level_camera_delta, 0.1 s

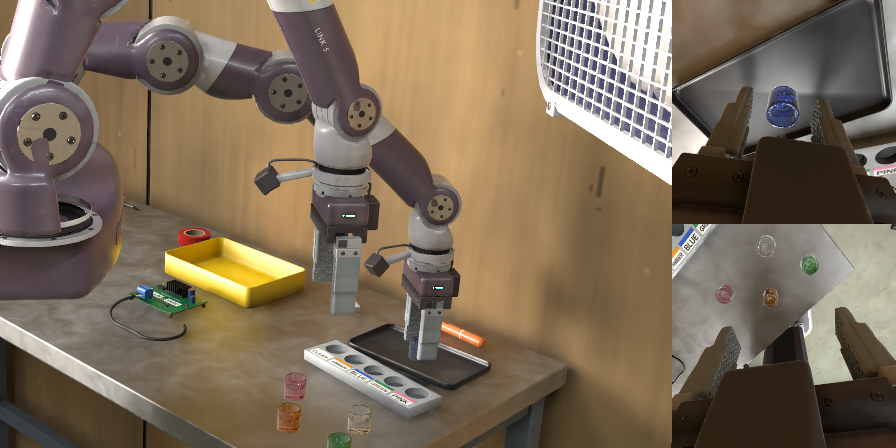R 29 473 1203, 0 100 0, 22 0 -98, 94. L 172 653 1458, -1 100 0, 22 0 -98, 58. Camera 683, 2 31 95, 100 -7 0

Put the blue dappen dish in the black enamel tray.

R500500500500500500500 L499484501500500500500
